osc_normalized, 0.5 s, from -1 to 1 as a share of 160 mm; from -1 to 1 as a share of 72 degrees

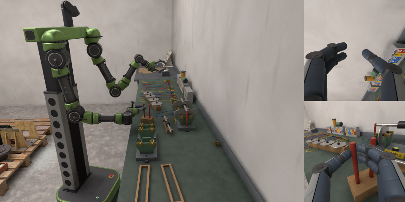R 495 150 988, 50 87 1, 87 -50 0, 8, tips 0 -13 145, 12 12 146, -12 12 146. L 603 462 1259, 91 42 -2, -2 -1 -100, 30, tips 0 24 146, 12 -23 147, -12 -23 147. Base. Camera 956 -1307 1600, -24 91 -35, 97 25 -2

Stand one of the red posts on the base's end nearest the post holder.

[0.003, -0.002, 0.218, 0.000, 0.000, 0.000, 1.00, 0.000, 0.015, -0.005, 0.000, -0.019, -0.009, 0.000, -0.016, -0.008, 0.000, 0.000, 0.000, 0.000, 0.000, 0.000, 0.52, 0.000, 0.000, 0.000, 0.000, 0.000, 0.000, 0.000, 0.000, 0.000, 0.000, 0.000, 0.000]
